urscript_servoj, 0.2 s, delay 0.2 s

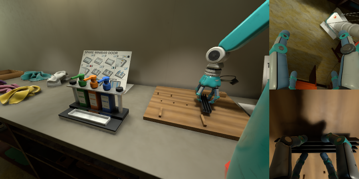R joints 46 111 -98 99 110 -38 -77, 219 -652 855, 0 0 -100, 43 90 0, 44, tips 0 -29 123, 29 0 123, 0 29 123, -30 0 123. L joints 87 78 -45 115 -61 113 -25, 347 300 1217, 0 0 -100, 0 -100 0, 126, tips 0 73 123, 73 0 123, 0 -73 123, -73 0 123. Torso joints 482. Base. Head -46 23. Camera 141 -67 1111, 64 -66 -39, -72 -70 0
servoj([0.7975, 1.9370, -1.7047, 1.7333, 1.9225, -0.6619, -1.3507]) # right
rq_move(165) # right
set_thumb([0.000, -0.029, 0.123]) # right
set_index([0.029, 0.000, 0.123]) # right
set_middle([0.000, 0.029, 0.123]) # right
set_ring([-0.030, 0.000, 0.123]) # right
servoj([1.5212, 1.3678, -0.7768, 2.0107, -1.0714, 1.9751, -0.4352]) # left
rq_move(0) # left
set_thumb([0.000, 0.073, 0.123]) # left
set_index([0.073, 0.000, 0.123]) # left
set_middle([0.000, -0.073, 0.123]) # left
set_ring([-0.073, 0.000, 0.123]) # left
set_torso([0.482])
set_base([0.000, 0.000, 0.0000])
set_head([-0.7968, 0.4039])

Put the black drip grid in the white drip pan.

servoj([0.8311, 2.0092, -1.5898, 2.0228, 1.6473, -0.7478, -0.7725]) # right
rq_move(195) # right
set_thumb([0.000, -0.018, 0.119]) # right
set_index([0.013, 0.000, 0.117]) # right
set_middle([0.000, 0.013, 0.117]) # right
set_ring([-0.014, 0.000, 0.117]) # right
set_head([-0.7938, 0.4031])
